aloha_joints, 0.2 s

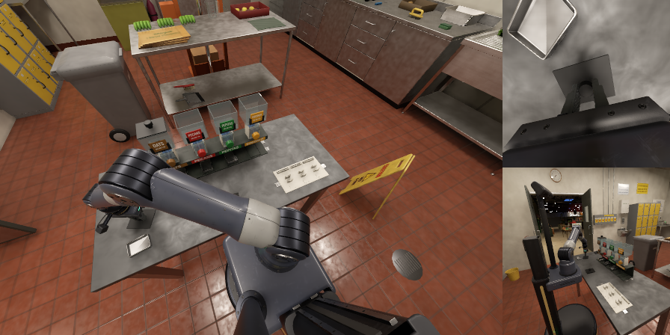R joints -54 67 56 0 56 77, 404 480 27, 0 0 -100, 38 92 0, 25. Torso joints 558. Base. Head -24 56. Camera 6 127 751, 51 -22 -83, -40 -92 0
[-0.949, 1.174, 0.979, -0.002, 0.986, 1.345, 0.22, 0.558, 0.000, 0.000, 0.000, -0.411, 0.981]

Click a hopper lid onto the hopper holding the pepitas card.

[-0.947, 1.143, 0.993, -0.002, 1.003, 1.343, 0.15, 0.558, 0.000, 0.000, 0.000, -0.410, 0.980]
